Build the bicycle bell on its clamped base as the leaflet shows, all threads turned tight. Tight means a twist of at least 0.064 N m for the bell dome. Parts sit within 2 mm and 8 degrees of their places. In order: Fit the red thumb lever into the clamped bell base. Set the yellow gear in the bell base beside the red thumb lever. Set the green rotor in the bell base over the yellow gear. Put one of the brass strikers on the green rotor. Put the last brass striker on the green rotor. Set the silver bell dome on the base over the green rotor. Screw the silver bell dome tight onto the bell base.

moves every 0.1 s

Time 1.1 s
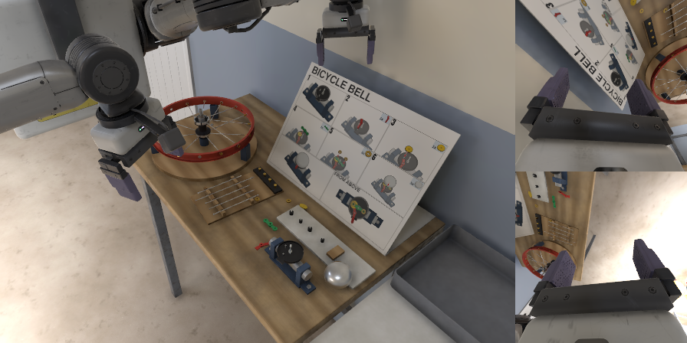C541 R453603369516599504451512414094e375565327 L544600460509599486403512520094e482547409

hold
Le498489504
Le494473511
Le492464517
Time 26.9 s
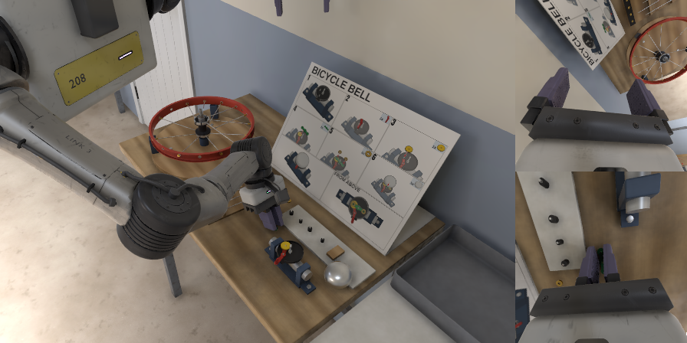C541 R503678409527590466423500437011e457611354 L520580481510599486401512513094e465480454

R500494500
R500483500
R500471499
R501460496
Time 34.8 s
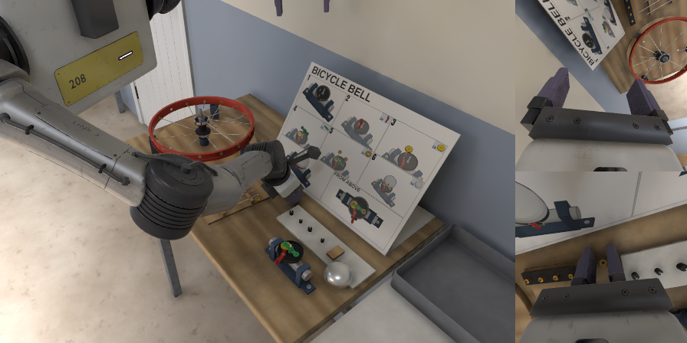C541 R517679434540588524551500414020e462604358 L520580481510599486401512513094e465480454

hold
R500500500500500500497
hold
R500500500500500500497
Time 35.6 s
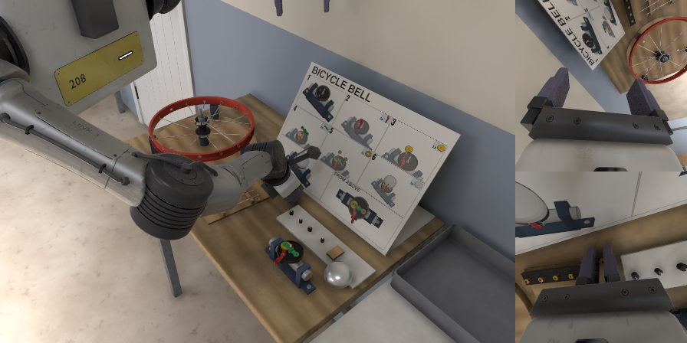C541 R517679434540588524551500414011e462604358 L520580481510599486401512513094e465480454

R500482500
R500469498500501500500
R500458496500503500500e507474488
R501455487500506501500e505471482
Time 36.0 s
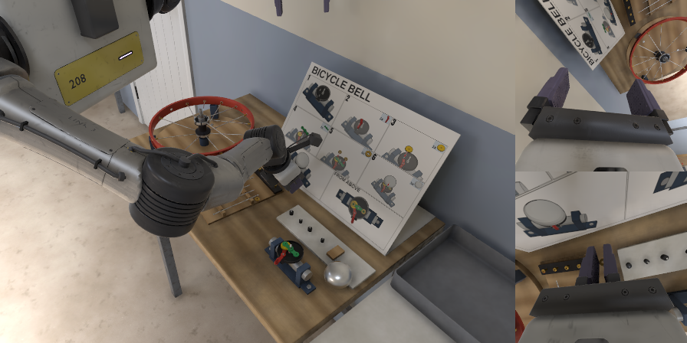C541 R516667433541588523550500413011e464597354 L520580481510599486401512513094e465480454

R501460473500510501500e499475475
R500473459499514501500e492482469
R500487450499516501500e486490466
R501496446500516501500e483496466
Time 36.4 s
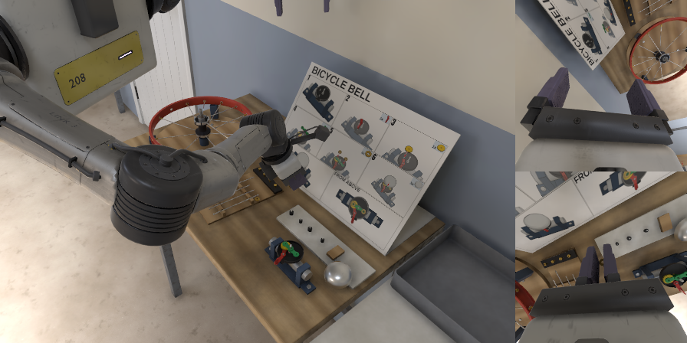C541 R517654420543589516535500406011e461589341 L520580481510599486401512513094e465479454

R500500445500517500500e481498467
R500501446500516500500
R500500447500515499500
R500501450500513499500
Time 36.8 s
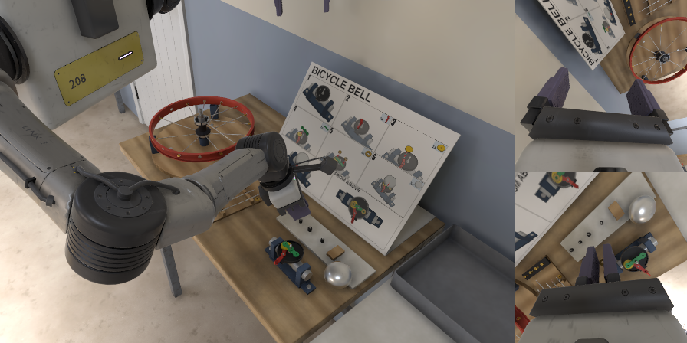C541 R517654396545589505511500401011e452588327 L520580481510599486401512513094e465480454

R500504456500511499500e482498479
R500508466500508499500
R501512477500505499500
R500513488
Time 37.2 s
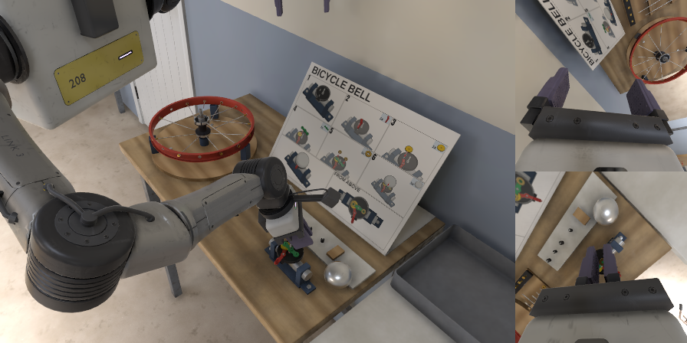C541 R517657378547588498496501400011e445589320 L521580481510599486401512513094e465479454

R500508496
hold
R500501500
R500501500
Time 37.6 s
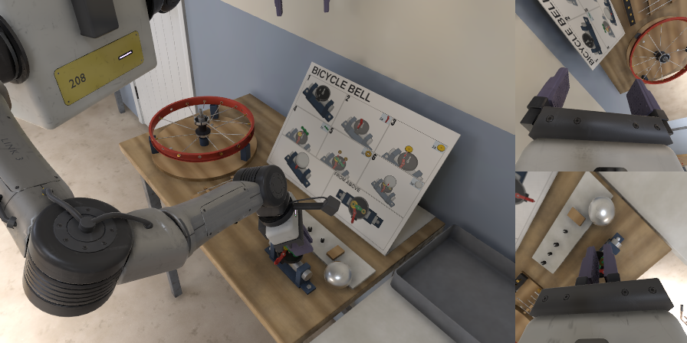C541 R517659377547588498495500400011e444590320 L520580481510599486401512513094e465479454

hold
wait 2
R500501500
R500502500
R500503501
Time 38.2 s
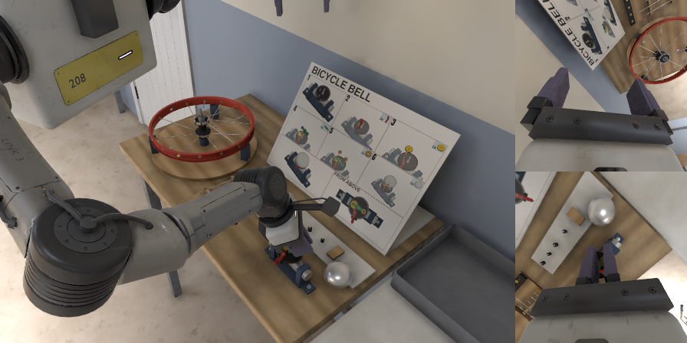C541 R517660377547588498495500400011e444591320 L520580481510599486401512513094e465479454

R500503501
R500504500
R500504499
R499503500
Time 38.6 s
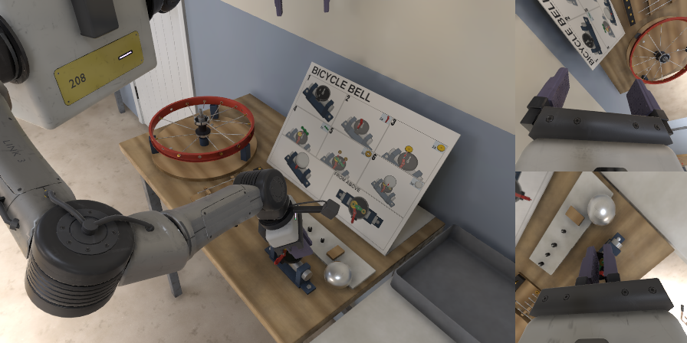C541 R517661377547588498495500400011e444592320 L520580481510599486401512513094e465479454

hold
R500500500
hold
R501500500500500500506
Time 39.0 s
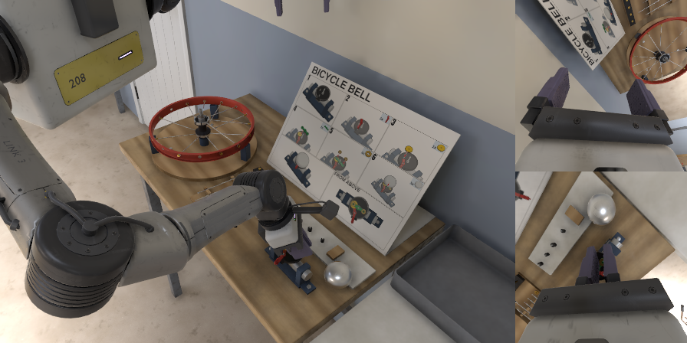C541 R517662377547588498495500400011e444592320 L520580481510599486401512513094e465479454

R500500500
hold
hold
R500498500
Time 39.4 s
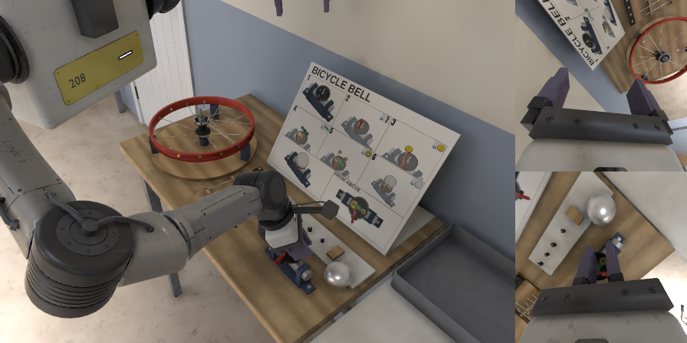C541 R517662377547588498495500400017e444592320 L520580481510599486401512513094e465479454

R499491503
R497483508500499500500
R492486523500495501500e509491505
R487493539499491502500
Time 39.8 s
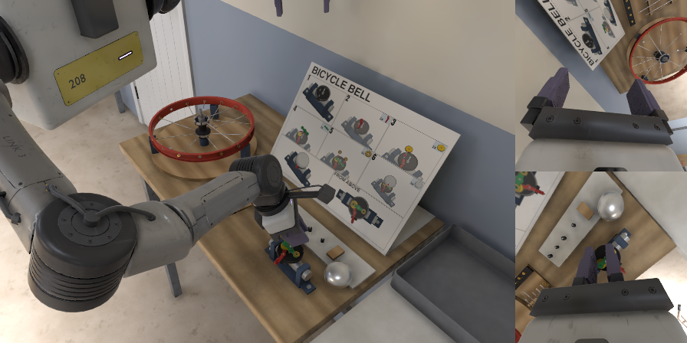C541 R514656384546589500501500400017e446589321 L520580481510599486401512513094e465480454

R484498550499487502500
R482501552500484502500
R481502552500482501500e516504522
R482502552500482501500e517502524
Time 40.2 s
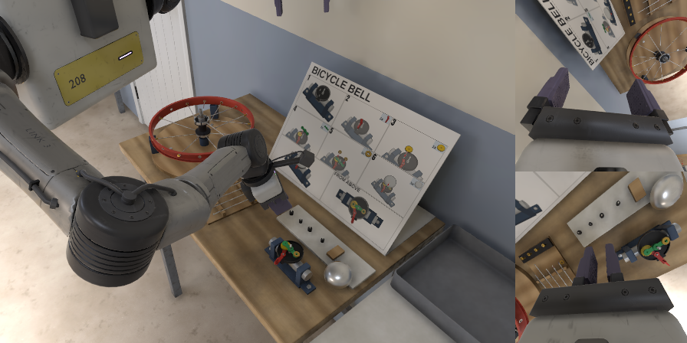C541 R506657407543590511525499403017e453591329 L520580481510599487401512513094e465480454

R482502552500482500500e517503526
R482503552501483500500e516504527
R482506550501485500500
R484511544500487500500
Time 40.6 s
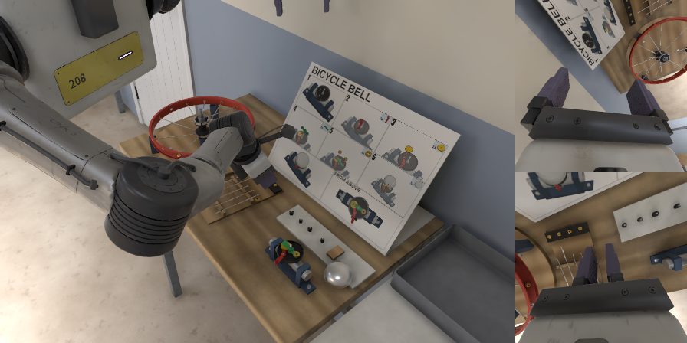C541 R499659429539589521547500412017e460593342 L521580481510599487401512513094e465480454

R489521530500491500500
R495529514501496499500
R498530504
R499524500e497512505
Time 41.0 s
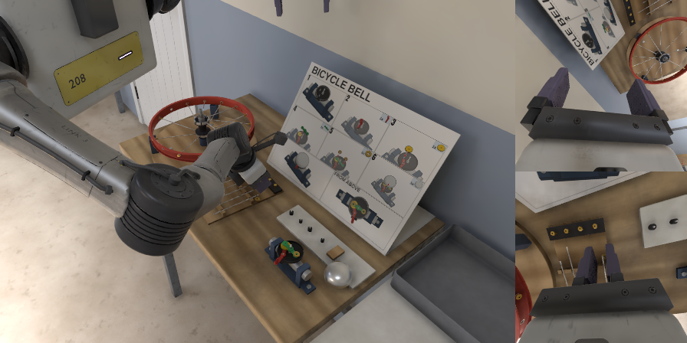C541 R497669435539589524553500415017e460602349 L520580481510599487401512513094e465480454

R501513500e499504503
Re500501501
hold
hold
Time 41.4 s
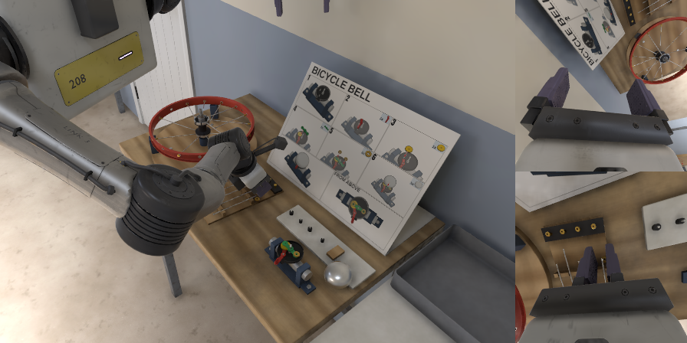C541 R497673435539589524553500415017e460603350 L520580481510599486401512513094e465480454

R499506500
R499513499
R499514499
R499510500500499500497
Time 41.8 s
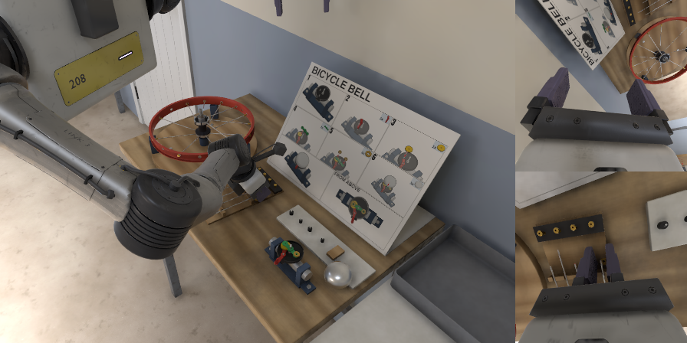C541 R496677435539589524553500415017e459605350 L520580481510599486401512513094e465480454

R500505500
hold
R500501500
R500501500500500500497
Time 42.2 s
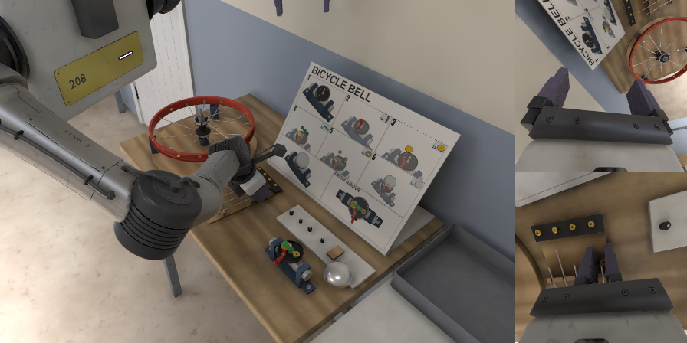C541 R496678435539589524553500415014e458606350 L520580481510599486401512513094e465480454

hold
R500501500500500500497
hold
hold
R502500501
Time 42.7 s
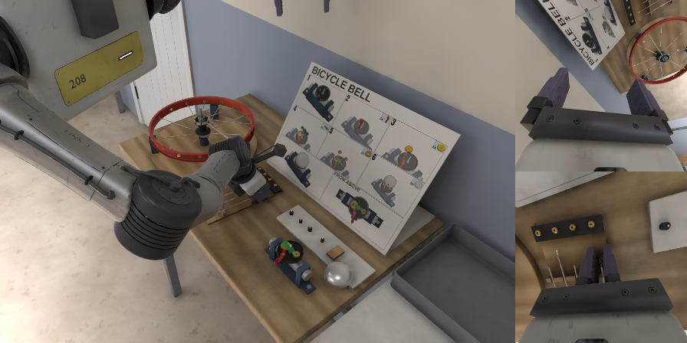C541 R497678435539589525553500415011e458606350 L520580481510599486401512513094e465480454

R504499503
R507498505
R509495506
R508487504
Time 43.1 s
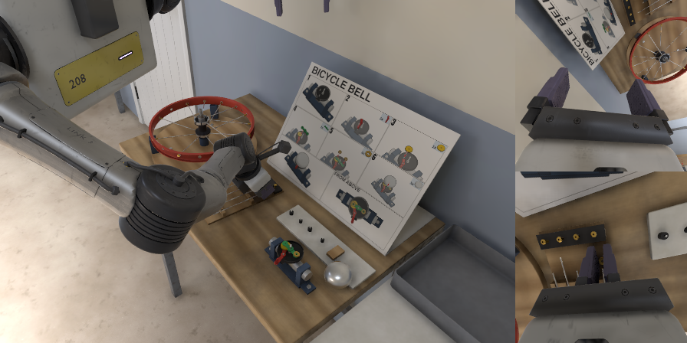C541 R499677437539589524553500415011e460605352 L520580481510599487401512513094e465480454

R505478502500501501500
R502466498499506502500e508479496
R502458493499512503500e508475493
R505462477499521504500
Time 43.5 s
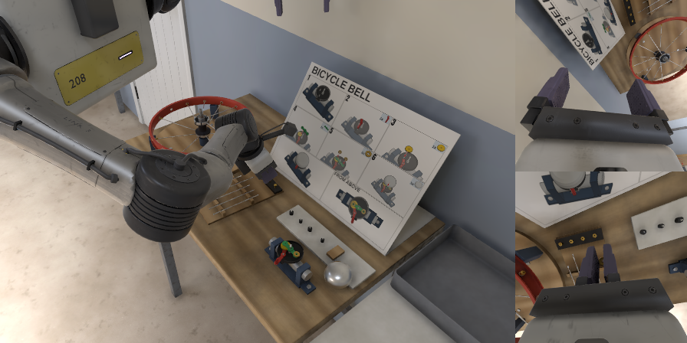C541 R501661435538590519542501409011e463597351 L521580481510599486401512513094e465480454

R507474461499528505500
R508486452499532505500
R509495451498533504500e490499480
R510500452498534502500e490501483
